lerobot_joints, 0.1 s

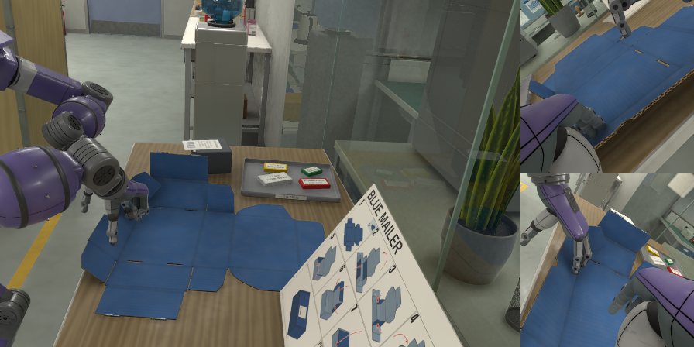R joints 97 56 -71 106 94 -57 -28, 501 -130 97, 2 3 -100, 33 94 4, 52, tips 16 1 124, 15 93 125, 6 44 75, -10 40 66. L joints 87 38 -84 133 25 -92 82, 414 44 27, -1 0 -100, -99 13 1, 96, tips 15 12 123, 21 -106 124, 4 -106 125, -12 -107 122. Torso joints 384. Base. Camera 715 -982 636, 6 90 -42, 100 -3 8
{"right_j1.pos": 97.3, "right_j2.pos": 55.5, "right_j3.pos": -71.4, "right_j4.pos": 105.7, "right_j5.pos": 94.5, "right_j6.pos": -57.2, "right_j7.pos": -27.6, "right_grip.pos": 55, "right_thumb_x.pos": 16.0, "right_thumb_y.pos": 0.9, "right_thumb_z.pos": 124.3, "right_index_x.pos": 14.8, "right_index_y.pos": 92.8, "right_index_z.pos": 125.4, "right_middle_x.pos": 6.3, "right_middle_y.pos": 43.5, "right_middle_z.pos": 74.5, "right_ring_x.pos": -9.8, "right_ring_y.pos": 40.4, "right_ring_z.pos": 66.3, "left_j1.pos": 86.6, "left_j2.pos": 37.5, "left_j3.pos": -83.5, "left_j4.pos": 132.5, "left_j5.pos": 25.0, "left_j6.pos": -92.3, "left_j7.pos": 81.6, "left_grip.pos": 100, "left_thumb_x.pos": 15.0, "left_thumb_y.pos": 11.9, "left_thumb_z.pos": 122.8, "left_index_x.pos": 21.2, "left_index_y.pos": -105.9, "left_index_z.pos": 123.8, "left_middle_x.pos": 3.9, "left_middle_y.pos": -106.1, "left_middle_z.pos": 124.9, "left_ring_x.pos": -12.5, "left_ring_y.pos": -107.0, "left_ring_z.pos": 121.6, "t1.pos": 384.0, "forward.pos": 0.0, "left.pos": 0.0, "turn_left.pos": 0.0}

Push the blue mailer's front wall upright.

{"right_j1.pos": 98.8, "right_j2.pos": 47.8, "right_j3.pos": -71.5, "right_j4.pos": 93.5, "right_j5.pos": 99.7, "right_j6.pos": -63.9, "right_j7.pos": -41.6, "right_grip.pos": 56, "right_thumb_x.pos": 16.0, "right_thumb_y.pos": -0.4, "right_thumb_z.pos": 124.3, "right_index_x.pos": 14.7, "right_index_y.pos": 93.9, "right_index_z.pos": 125.3, "right_middle_x.pos": 6.3, "right_middle_y.pos": 43.6, "right_middle_z.pos": 74.6, "right_ring_x.pos": -9.8, "right_ring_y.pos": 40.4, "right_ring_z.pos": 66.8, "left_j1.pos": 86.4, "left_j2.pos": 37.8, "left_j3.pos": -85.1, "left_j4.pos": 135.1, "left_j5.pos": 24.1, "left_j6.pos": -93.8, "left_j7.pos": 83.5, "left_grip.pos": 100, "left_thumb_x.pos": 15.2, "left_thumb_y.pos": 11.4, "left_thumb_z.pos": 122.6, "left_index_x.pos": 21.3, "left_index_y.pos": -105.6, "left_index_z.pos": 123.9, "left_middle_x.pos": 3.9, "left_middle_y.pos": -106.4, "left_middle_z.pos": 125.1, "left_ring_x.pos": -12.5, "left_ring_y.pos": -106.4, "left_ring_z.pos": 121.3, "t1.pos": 384.7, "forward.pos": 0.2, "left.pos": 0.0, "turn_left.pos": 0.0}
